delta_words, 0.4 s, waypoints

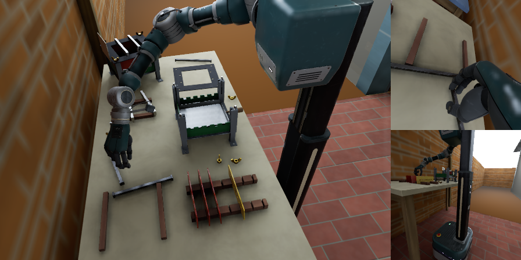R -267 723 630, 1 100 -3, -15 -3 -99, 21, tips 15 29 124, 24 65 125, 6 65 125, -10 41 66, -22 39 59. Base. Camera 1594, -3 68 73, 100 4 0

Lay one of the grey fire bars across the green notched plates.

R right 57 down 26 near 62 tipaway 1 ccw 28t500500500i500500500m500500500r500500500l501500500 B500500500
